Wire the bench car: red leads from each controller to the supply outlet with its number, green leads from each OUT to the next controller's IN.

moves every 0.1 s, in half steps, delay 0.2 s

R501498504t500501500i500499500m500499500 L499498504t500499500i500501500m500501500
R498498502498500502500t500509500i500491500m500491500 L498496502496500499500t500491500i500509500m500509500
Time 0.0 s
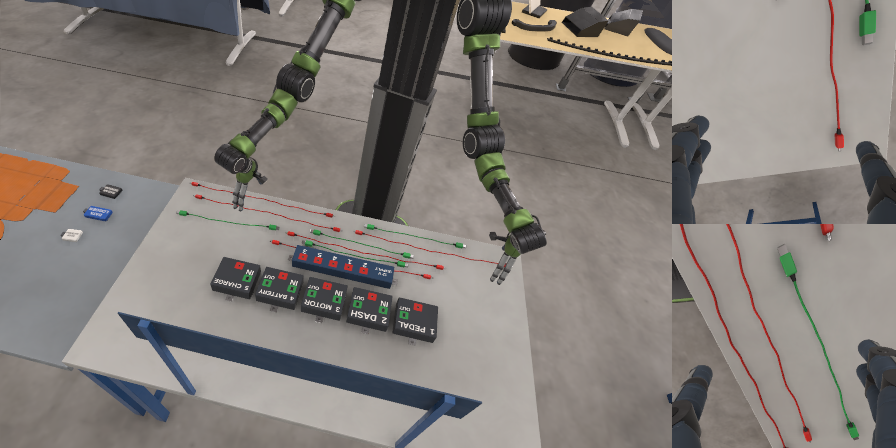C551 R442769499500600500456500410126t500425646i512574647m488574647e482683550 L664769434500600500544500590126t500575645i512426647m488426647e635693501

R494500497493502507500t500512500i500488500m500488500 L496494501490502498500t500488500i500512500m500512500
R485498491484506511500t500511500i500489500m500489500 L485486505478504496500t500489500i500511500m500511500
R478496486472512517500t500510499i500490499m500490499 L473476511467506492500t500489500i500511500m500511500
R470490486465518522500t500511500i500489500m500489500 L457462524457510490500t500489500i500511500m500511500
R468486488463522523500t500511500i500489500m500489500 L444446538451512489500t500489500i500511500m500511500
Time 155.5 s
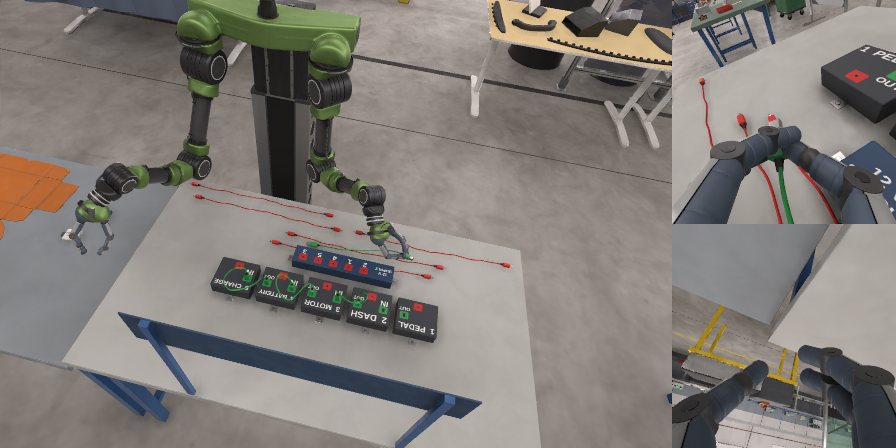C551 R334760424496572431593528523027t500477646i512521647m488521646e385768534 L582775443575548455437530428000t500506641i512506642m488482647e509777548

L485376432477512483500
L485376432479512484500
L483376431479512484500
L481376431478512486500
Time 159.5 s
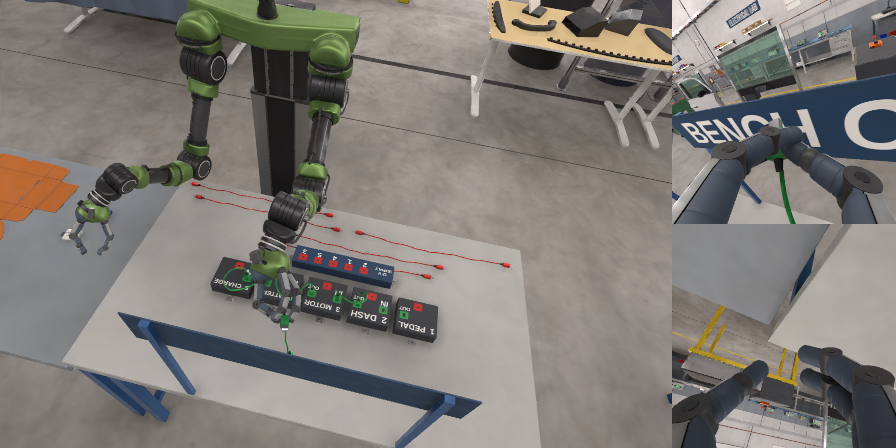C551 R334760424496572431593528523027t500477646i512521647m488521646e385768534 L485691340526521406412546486000t500506641i512507641m488482648e497724462

hold
L497502504502502500500
hold
L502498502
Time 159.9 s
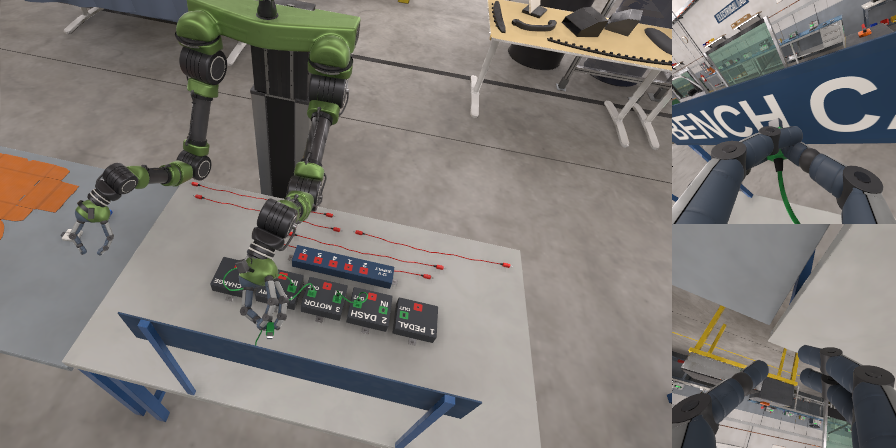C551 R334760424496572431593528523027t500477646i512521647m488521646e385768534 L479697340524525406413548490000t500506641i512507641m488482648e494724463

hold
B500502500
B500511500
B500525500
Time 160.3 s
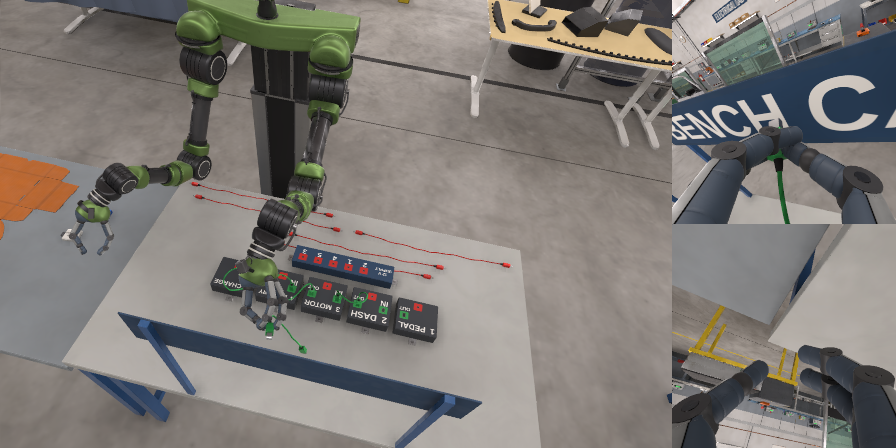C551 R334760424496572431593528523027t500477646i512521647m488521646e385768534 L479697340523526406413548491000t500506641i512507641m488482648e494724463

B500540500
B500552500
B499559500
B499561499
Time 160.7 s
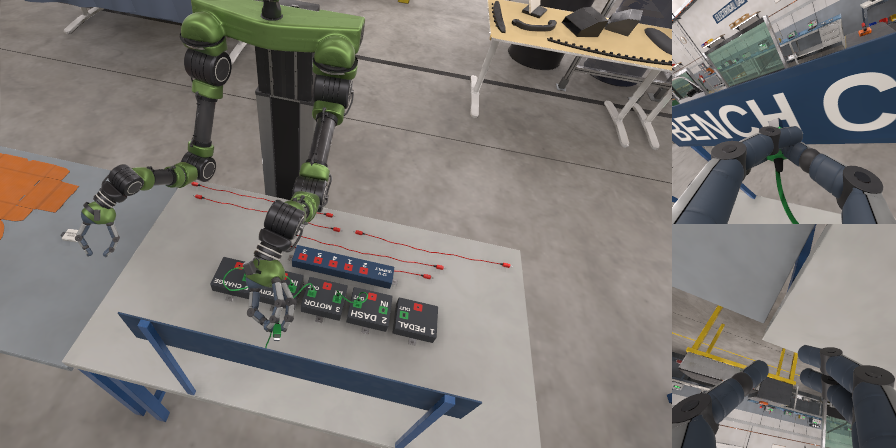C551 R341760422496572431593527523027t500477646i512521647m488521646e393768532 L486696338524525406413548491000t500506641i512507641m488482648e503724461

B500557499
B500548500
B500534500
B500518500
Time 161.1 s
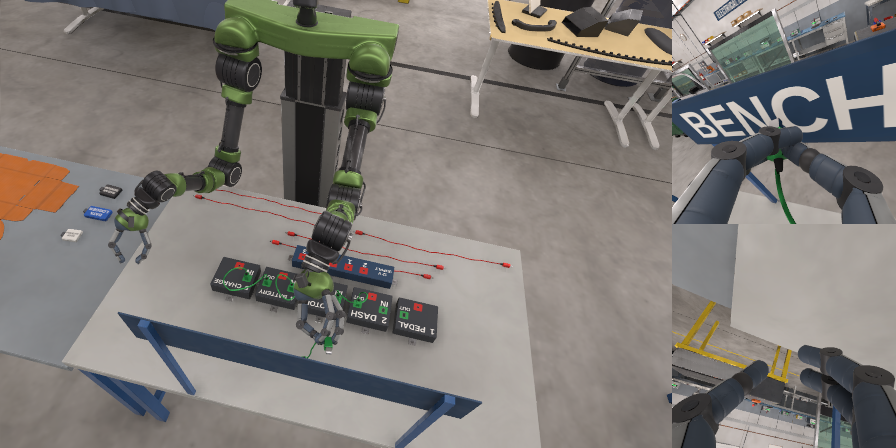C551 R367759417495572431593528523027t500477646i512521647m488521646e417768527 L512697332523526406412547492000t500506641i512507641m488482648e527724456

hold
hold
Lt500474484m500536480
hold
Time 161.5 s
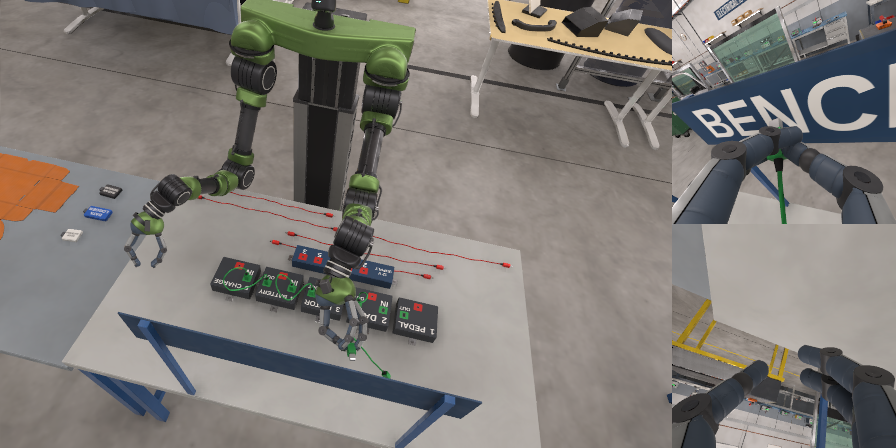C551 R377759415495572431593528523027t500477646i512521647m488521646e427768525 L522697330523526406412548492000t500506641i512507641m488482648e536724453

hold
hold
hold
hold
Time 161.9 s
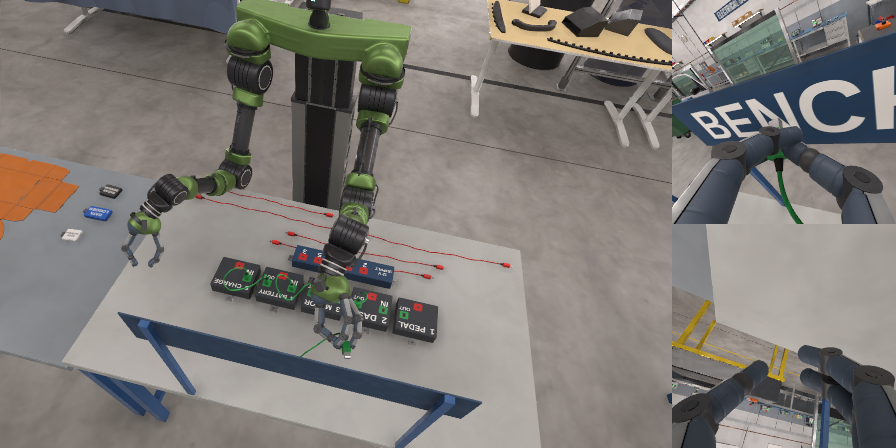C551 R375760415496572431593528523027t500477646i512521647m488521646e426768525 L520697330523526406413548491000t500506641i512507641m488482648e536724454

hold
hold
hold
hold
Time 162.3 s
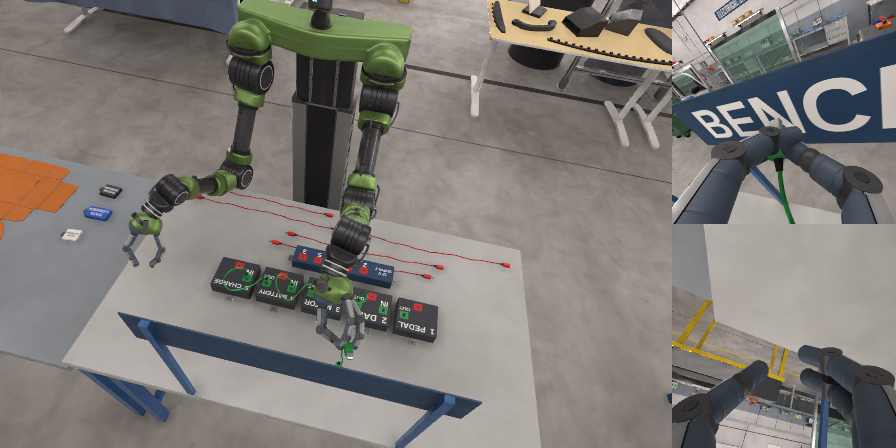C551 R375760415496572431593528523027t500477646i512521647m488521646e426768525 L520697330523526406413548491000t500506641i512507641m488482648e536724453

hold
L502512502
L501528504
L501556504500500502500
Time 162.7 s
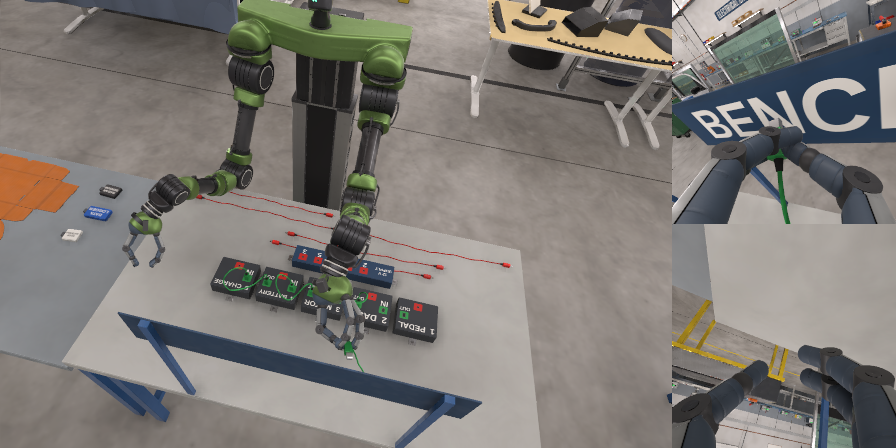C551 R375760415496572431593528523027t500477646i512521647m488521646e426768525 L520697330523526406413548491000t500506641i512507641m488482648e536724453

L504582509501498504500
L515606519505496515500
L524620533510494524500
L532618545516492536500
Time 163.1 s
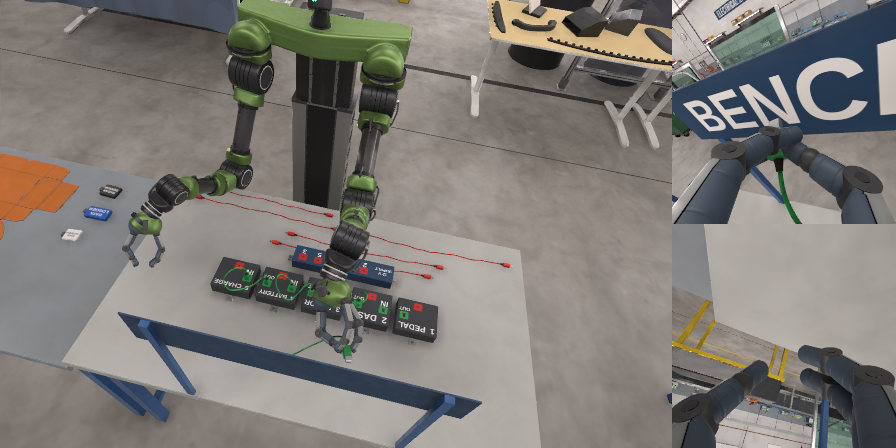C551 R375760415496572431593528523027t500477646i512521647m488521646e426768525 L520703331523526406412547491000t500506641i512507641m488482648e536728455

L539606552519488540500
L544582557522488543500
L544562559524486545500
L545546560526488546500
